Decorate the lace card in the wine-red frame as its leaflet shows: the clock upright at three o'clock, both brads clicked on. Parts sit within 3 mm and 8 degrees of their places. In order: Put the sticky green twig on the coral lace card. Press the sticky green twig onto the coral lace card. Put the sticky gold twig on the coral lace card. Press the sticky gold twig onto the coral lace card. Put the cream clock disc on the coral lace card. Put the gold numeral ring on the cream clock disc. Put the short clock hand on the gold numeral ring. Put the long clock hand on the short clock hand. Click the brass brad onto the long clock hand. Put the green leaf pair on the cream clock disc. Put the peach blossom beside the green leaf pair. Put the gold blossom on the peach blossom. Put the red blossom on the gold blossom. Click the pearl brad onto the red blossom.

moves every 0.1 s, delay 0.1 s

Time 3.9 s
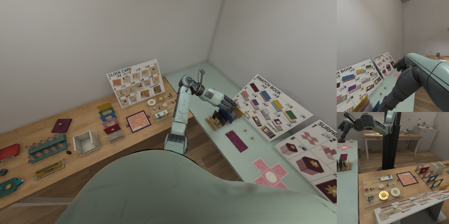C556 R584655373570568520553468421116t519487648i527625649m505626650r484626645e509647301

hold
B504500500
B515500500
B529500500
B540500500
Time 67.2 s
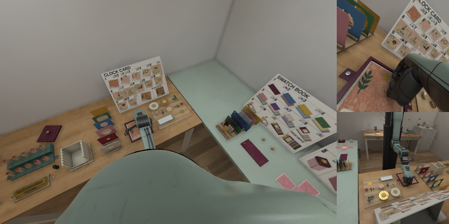C556 R449709366497600508462492592002t522540628i524568630m508553581r486550572e493665255

R500499500
R500498500
R500498500t500502500i500498499m500500501r500500501
R500497500
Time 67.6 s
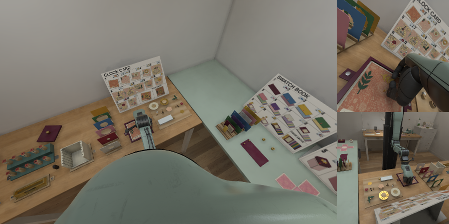C556 R449708366497600508462492592001t522540628i525568630m508553581r486550572e493665255

R500497500
R500497501
R500497501
R500497500
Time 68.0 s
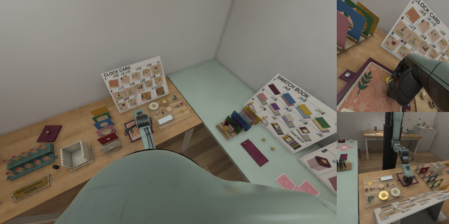C556 R449707366497600508462492592001t522541628i525568630m508553582r486550573e493665255

Ri500498500
hold
R500500500
Rt500502500i500498500
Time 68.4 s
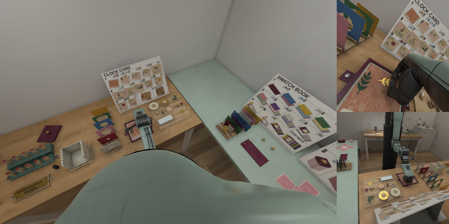C556 R449706366497600508462492592000t522542628i525566630m508553582r486550573e493665255

hold
Rt500502500i500498500
R500499500499500501500
R500499500498499502500t500502500i500498499
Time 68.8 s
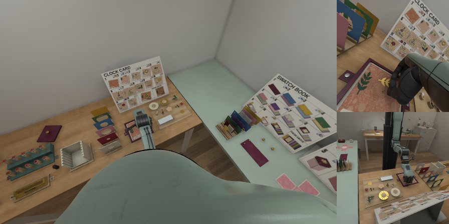C556 R449706366497600508462492592000t522543628i525564630m508553582r486550573e493665255

R501499500498499503500
R501498500498499503500
R500498500497499503500t500501500i500498499
R500498501497498504500
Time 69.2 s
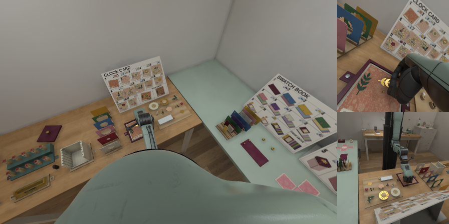C556 R449706366493600504461493592000t523545628i525564630m508553582r486550573e493665256

R501499501497498504500
R501499501497499504500
Rt500501500
R500499500
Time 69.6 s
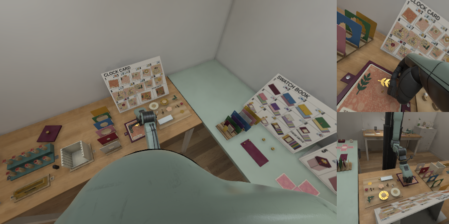C556 R449705366487599500460495591000t523545628i525563630m508553582r486550573e493665258

hold
hold
hold
hold
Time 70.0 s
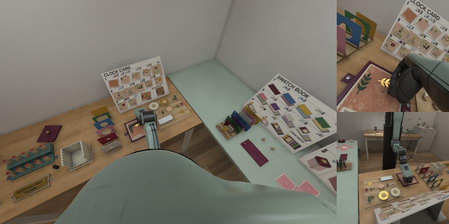C556 R449705366487599499460495591000t523545628i525564630m508553582r486550573e493665259

Rt499500500i500500499m500500502r500499502
Rt500498500i500504500m500499504r500499505
R500501500t500497501i499506500m499500506r500499506
Ri499507500m499500506
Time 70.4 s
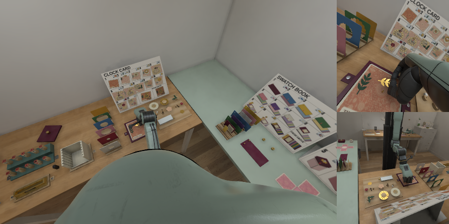C556 R449705366487599499460495591000t523545628i525565630m508552585r486549577e493665258

Rt500497501i499506501m500500503
Ri499504501
Rt500496500i499506500
Ri499506500
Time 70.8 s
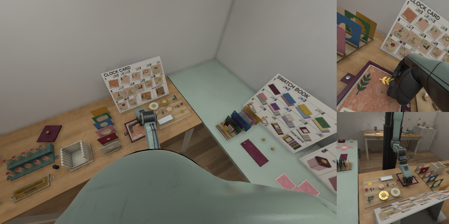C556 R449705366487599500460495591002t523542629i524572631m508552589r486548579e493665258

hold
Rt500498500i500503500
Rt500495500i500505499
Rt500496500
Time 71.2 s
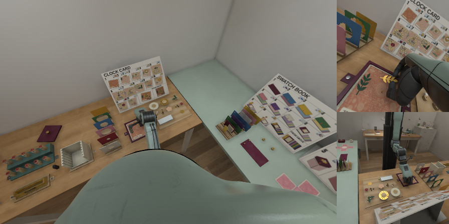C556 R449705366487599500460495591008t522538629i523578631m508552589r486548579e493665258

Ri499503500
Rt500497500
Rt500497500i500500501
Ri500499500
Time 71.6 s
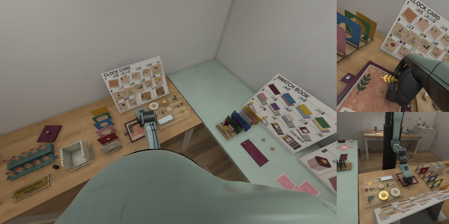C556 R449705366487599499460495591015t522534628i523582630m508552589r486548579e493665258

hold
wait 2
R499500500499501500500
R499500500499503500500
R499500501500504500500
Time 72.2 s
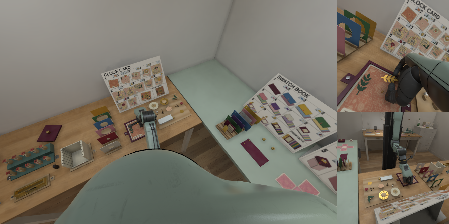C556 R449705366487599499461496592016t522532629i523581630m508552589r486548579e493665259

R499500501501504500500
R499499501500504500500
R498499501500504500500
R498500501500504500500
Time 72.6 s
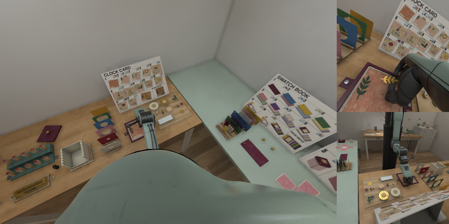C556 R449705367487599500467496594016t522532629i523581630m508552589r486548579e493665258

R499501500500504500500
R499500501500504500500
hold
R500500500500501500500
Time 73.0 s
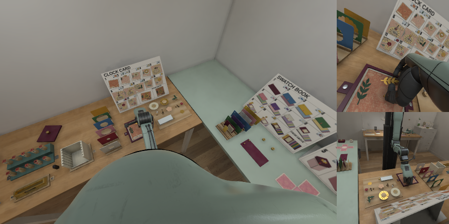C556 R448705367487599501472496596016t522532629i523581630m508552589r486548579e493665258

hold
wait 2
R500498500
R500497500501500500500
R500496500503498499500
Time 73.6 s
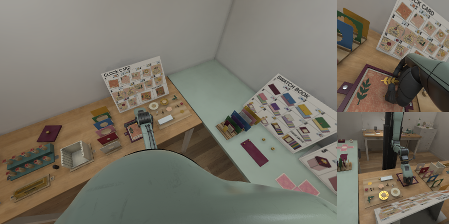C556 R448705367487599501473496596016t522532629i523581630m508552589r486548579e493665258

R501495500505495497500
R501496500509491495500
R501498500512489493500
R502500499513488493500
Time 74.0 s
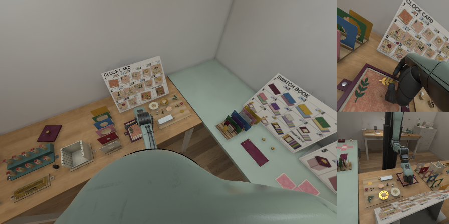C556 R449703368491599508465489593016t522532629i523581630m508552589r486548579e493665255

R502500499513488493500
R502502500513489493500
R501502500512489494500
R501503499509491495500
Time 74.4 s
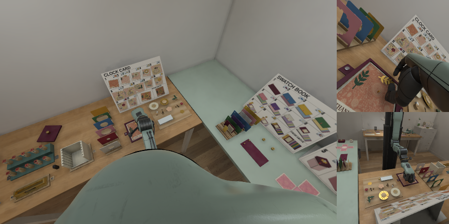C556 R450703368499596527447476582016t522532629i523581630m508552589r486548579e495666249

R501502499507494496500
R501501500504497498500
hold
R500500500
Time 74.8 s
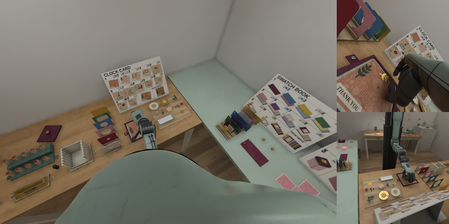C556 R450704368501593538438471573016t522532629i523581630m508552589r486548579e496666246

hold
hold
R499502502498499500500
R499504503496499500500
R499504503
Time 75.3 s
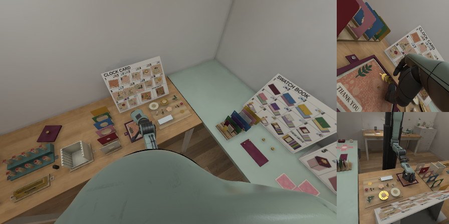C556 R450704369501593537437472573016t522532629i523581630m508552589r486548579e496666247

R499504502
R500503501
R500502501
R500502501
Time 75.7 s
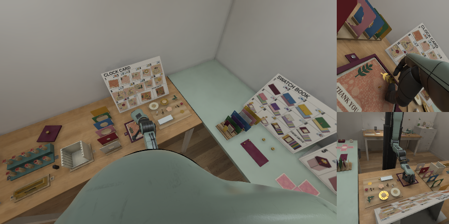C556 R450706369501594534437474573016t522532629i523581630m508552589r486548579e496666248

hold
hold
R500500500t500502500i500498500
Rt500505500i501495500
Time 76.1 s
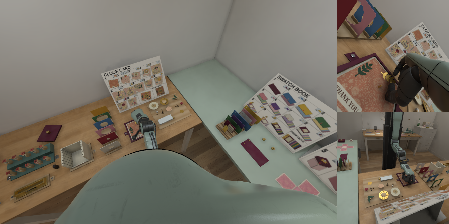C556 R450706370501594534437474573016t522532629i523581630m508552589r486548579e496666248

hold
Ri501495500
Rt500497500i500495500
Rt500498500i499500500
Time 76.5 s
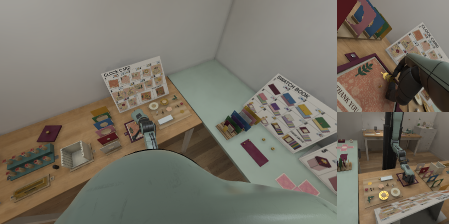C556 R450707370501594534437474573009t522536629i524575630m508552589r486548579e496666248

Rt500502499i500498499m500500498r500500498
Rt500504499i500497499m500500496r500500496
hold
Rt500503499i500497499m500500496r500500497
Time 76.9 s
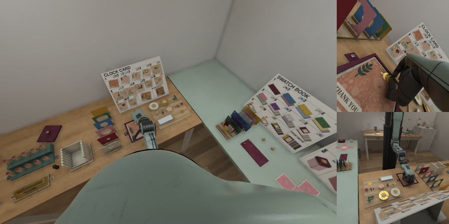C556 R450706370501594534437474573006t522537628i524572630m508552586r486549577e496666248

Rm500500496r500500497
Rm500500496r500500497
Rt500502500i500498500m500500496r500501497
Ri500497500m500500497r500501497
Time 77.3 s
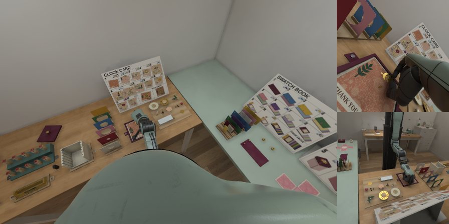C556 R450706370501594534437474573003t522540627i524571629m508552581r487549573e496666248

Rt500502500m500501497
Rt500502500i500496499r500501498
Rt500500501i500501500m500500511r500498508
R501501500
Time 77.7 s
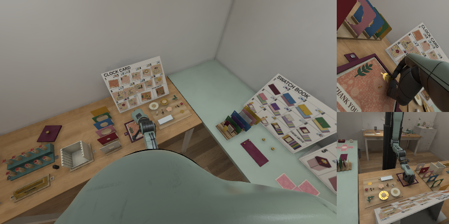C556 R450706370501594534437474573001t522542627i524570630m508553578r486550570e496666248

Ri500502501r500499507
R500500500r500501503
hold
hold
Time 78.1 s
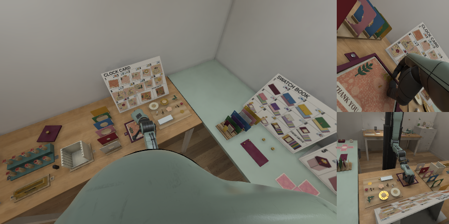C556 R450707370501594534437474573002t522541628i524572631m508553590r487548579e496666248

R500500500
hold
hold
hold
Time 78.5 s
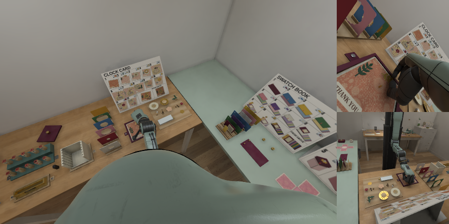C556 R450707370501594534437474573003t522541628i524572631m508553590r487549580e496666248

Rt500504500i500499499
Rt500505500
hold
Rt500503500
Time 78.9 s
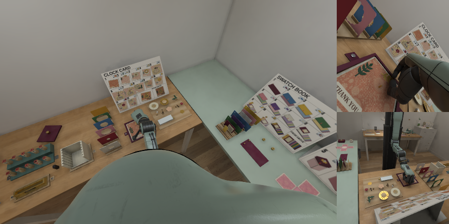C556 R450707370501594534437474573000t522545628i524572630m508553590r487549580e496666248

Rt500503500
hold
Rt500503500
Rt500499500
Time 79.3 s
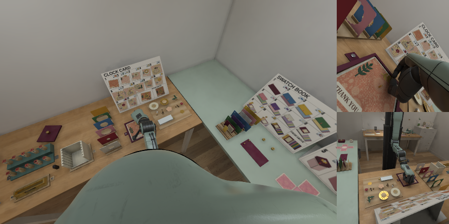C556 R450707370501594534437474573000t523548628i524572630m508553590r487549580e496666248

Rt500501499i500497499m500500498r500500498
Rm500499496r500500496
Rt500502499i500497499
Ri500498499m500500496r500500497
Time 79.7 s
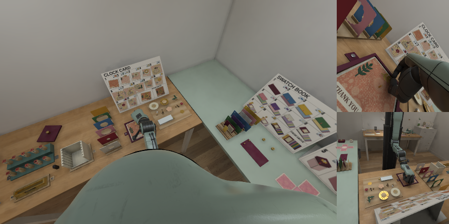C556 R450707370501594534437474573000t522549628i524569630m508552587r487549577e496666248

Ri500498499m500500496r500500497
R500499500t500501500m500500496r500500497
R500498500m500500496r500501497
R501498499m500500496r500501497
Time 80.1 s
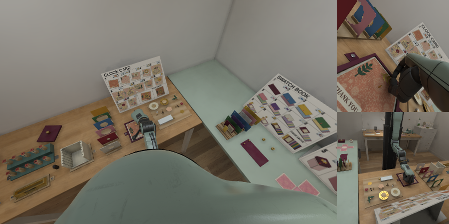C556 R450706370501594534437474573000t522550627i525568629m508552582r487549573e496666248

R501497499t500501500i500498500m500501497r500501497
Rr500501498
R500497500
R501497500t500502499i500498499
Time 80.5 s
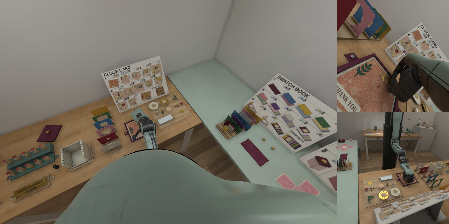C556 R450705370501594534437474573000t522550627i525567630m508553578r487550570e496666248

R501496500
R500496500
R500496500
R500496500
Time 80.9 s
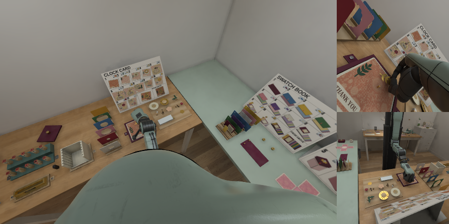C556 R450704369501594534437474573000t522551627i525567630m508553578r487551570e496666248

R500497500
R500498500
hold
hold
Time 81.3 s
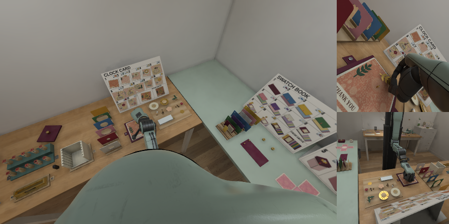C556 R450703369501594534437474573000t522551627i525567630m508553578r487551570e496666248

hold
R500501500m500500501r500500501
R500503500m500500502r500500502
R500503500m500500503r500499503
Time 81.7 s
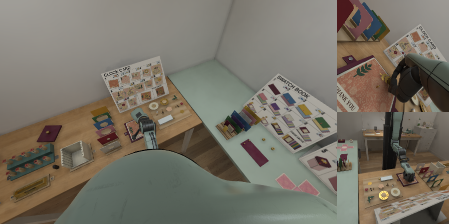C556 R450703369501594534437474573000t522551627i525567630m508553579r487551570e496666248

R501503500m500500503
Rr500499502
hold
Rm500500501
